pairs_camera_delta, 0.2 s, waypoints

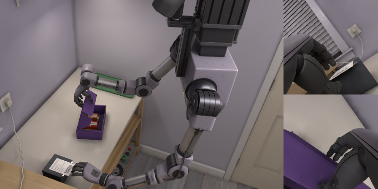R -330 52 1781, 34 73 60, -94 24 23, 57, tips 15 9 124, 24 81 126, 5 82 125, -14 82 122, -35 82 110. L -320 390 1520, -81 22 54, 48 78 40, 33, tips 15 -23 124, 23 -70 125, 5 -71 125, -13 -71 122, -33 -71 109. Base. Camera 1380, 7 -77 -64

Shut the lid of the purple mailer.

R: position x=+16 y=+14 z=+10 rotation rx=-0.3 ry=-4.5 rz=+5.3 grip=-15 thumb thumb_x=+0 thumb_y=+5 thumb_z=+0 index index_x=+0 index_y=+0 index_z=+0 middle middle_x=+0 middle_y=+0 middle_z=+0 ring ring_x=+0 ring_y=+0 ring_z=+0 little little_x=+0 little_y=+0 little_z=+0 | L: position x=+1 y=+0 z=+0 grip=-1 thumb thumb_x=+0 thumb_y=+0 thumb_z=+0 index index_x=+0 index_y=+0 index_z=+0 middle middle_x=+0 middle_y=+0 middle_z=-1 ring ring_x=+0 ring_y=+0 ring_z=+0 little little_x=+0 little_y=+0 little_z=+0
